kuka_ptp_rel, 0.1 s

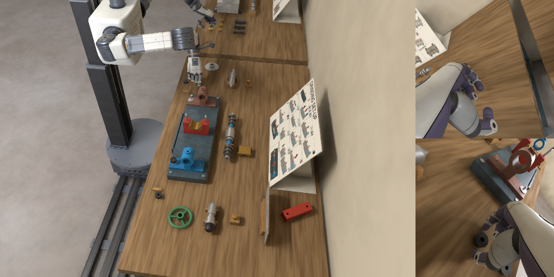R joints 102 0 -121 102 -88 95 -7, 433 -30 17, 0 0 -100, 25 -97 0, 25, tips 15 19 124, 15 75 126, 6 43 74, -10 40 66, -22 39 60. L joints 120 85 -119 138 56 -78 77, 430 343 131, 0 -1 -100, -94 -34 0, 19, tips 17 -23 107, 17 -71 108, 6 -43 75, -10 -40 66, -21 -39 59. Torso joints 639. Base. Camera 690 -1462 1145, -10 67 -74, 99 14 0

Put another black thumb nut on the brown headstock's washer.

R: GRIP(16.4)
L: GRIP(19.3)
